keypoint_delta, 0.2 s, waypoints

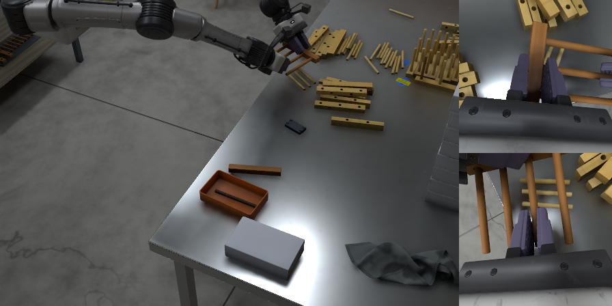R 134 1182 1617, 56 65 51, 68 0 -74, 9. L 202 1176 1696, 52 64 -56, -73 0 -68, 19. Base. Camera 1276, -2 70 72, 100 3 0

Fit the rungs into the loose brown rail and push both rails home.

R500500500507500494496500506 L500500500514501513486501488 B500500500
